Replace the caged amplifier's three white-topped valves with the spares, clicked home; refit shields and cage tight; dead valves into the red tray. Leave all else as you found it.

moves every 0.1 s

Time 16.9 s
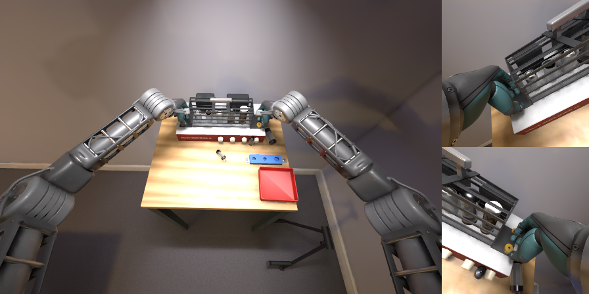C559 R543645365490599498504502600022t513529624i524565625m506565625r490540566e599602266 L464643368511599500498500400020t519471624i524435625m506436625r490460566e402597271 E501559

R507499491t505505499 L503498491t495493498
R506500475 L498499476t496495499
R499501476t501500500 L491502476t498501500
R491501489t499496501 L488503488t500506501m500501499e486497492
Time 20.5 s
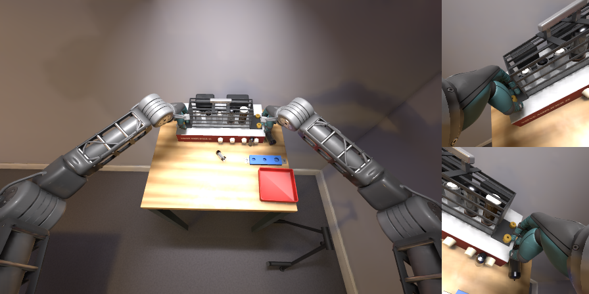C559 R546645358490599499504501600021t513531624i524567626m506565625r490540566e605602262 L464642361511599501497501400023t517469624i523435626m507427627r490460566e397597268 E501559

R484499500t502498501 L484504496m499509498
R479499499i500497499 L482504497t498502500m499512497
R477499497 L481505496i500501499m499512497
R479500498i500490498 L481506496i499505498m500511497
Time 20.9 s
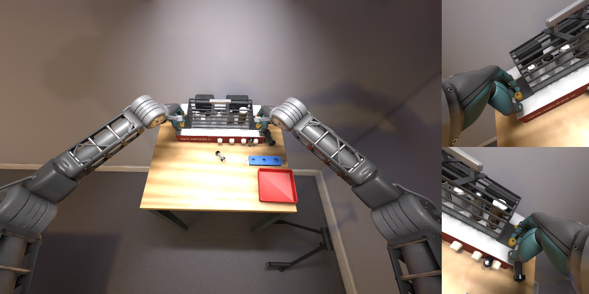C559 R541644359490600499505501600026t515529625i524572626m506567626r490540566e602603263 L459642361512599501497501400025t515471624i526427627m506435625r490460566e393597265 E501559

R486501509i499489498 L490506508i498509498m500503499
R492501520i499492498 L503504522i498511498m500498501
R502500519i500499500m500494498 L513499522i498507498m500496501
R510499509i500503501m500498500 L514497510i500501500
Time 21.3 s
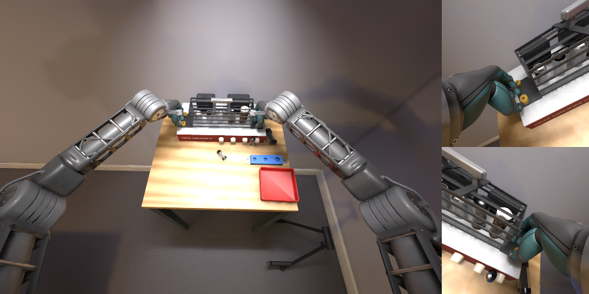C559 R538644365489599498504502600022t516527625i523561624m506565625r490540566e597602267 L458643367511599500497500400020t515472624i523437624m506437625r490460566e399597269 E501559

R512501500 L513499500i500498501
R514501500t497503499m500501500 L514499500i501497501
R512500503t496503499i500501500m500501500 L512498502t505498500
Rt494505499 Lt508495499
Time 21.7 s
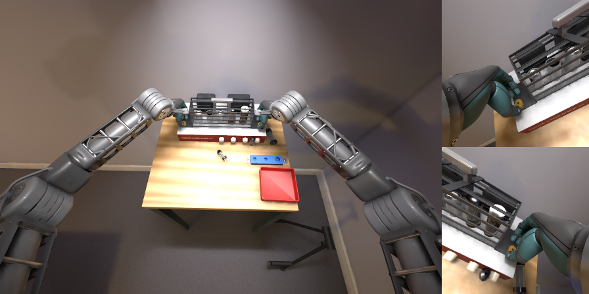C559 R541645365489599498504502600027t519523625i523565625m506565625r490540566e599602266 L462643367510599499498500400028t510478625i524435625m506435625r490460566e401597270 E501559

Rt494508498 Lt509491499
Rt495509498 Lt507490499
Rt497509498 Lt504490498
Rt500509498 Lt501491498
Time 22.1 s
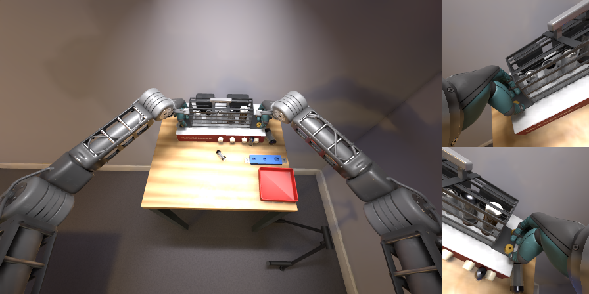C559 R542645365489599498504502600024t511526624i524565625m506565625r490540566e599602266 L463643367511599500497500400024t519474625i524435625m506435625r490460566e402597270 E501559

R500499502 Lt499492498
Rt503507499 L499499502t498493499
L499499502t497493499
R502499503t504506499 L501499503
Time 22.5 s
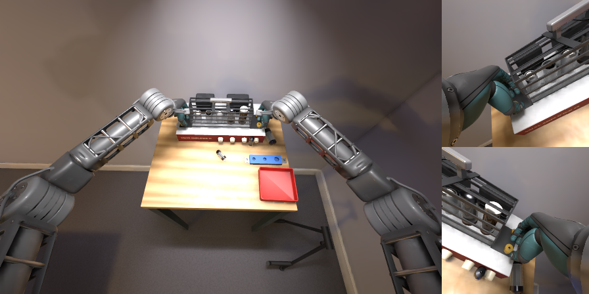C559 R543645365490599498504502600022t511529624i524565625m506565625r490540566e599602266 L464643367511599500497500400021t519471624i524435625m506435625r490460566e402597270 E501559

R505500504t505505499 L503499504t496494499
R507500492t505505499 L502498493t496495499
R506500475 L498499477t496497499e481499490
R500501475t502499500 L492501475e479500488
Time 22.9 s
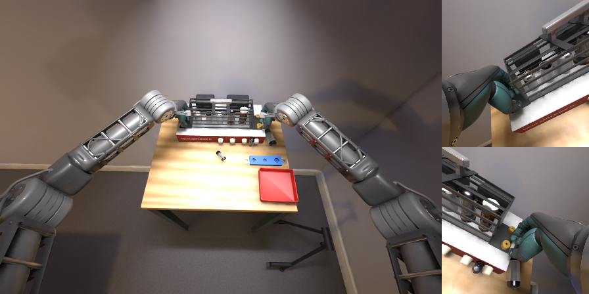C559 R545645361489599499504501600017t516533623i524565625m506565625r490540566e603603262 L464642364511599500498500400016t515466624i524435625m506435625r490460566e399597269 E501559

R492501488t499496501 L488502486t499504500e485500491
R484499498t499495501 L485504495t501505501
R480500498i501496499 L483505496t501505501m499511497
R479500497i501493499e491498507 L482505495m500512497
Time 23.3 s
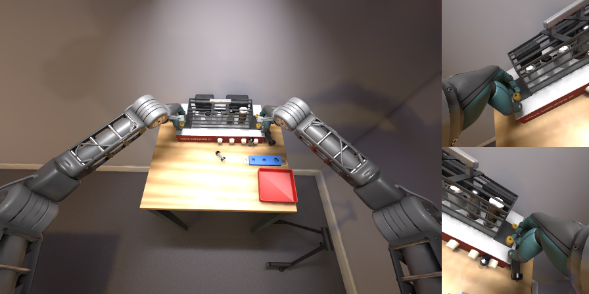C559 R542644359490599499505501600025t516529624i523573627m506565625r490540566e602603262 L460641361511599501497501400025t515470624i525430626m506429626r490460566e394597265 E501559

R480501498i501489498e492496507 L482506495i498505499m500510497
R486501508i499489498e488496509 L490507507i497509499m500502500
R492502520i499492498m501495498 L502506522i497510499m500497501
R502501519i499500500m500494498 L512501522i499508499
